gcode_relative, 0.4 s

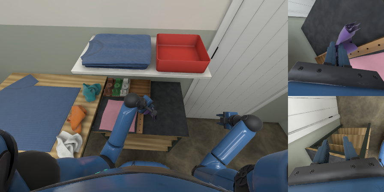R 434 -460 111, 48 0 -88, -88 0 -48, 38. L 475 -20 162, 37 -41 -83, -55 62 -56, 9. Head 3 54. Camera 103 4 794, 58 3 -81, 5 -100 0

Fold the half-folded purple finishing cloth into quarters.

T2 G91 G1 X0.8 Y0.5 Z0.8 A-0.4 B-0.1 C0.7 S7.1
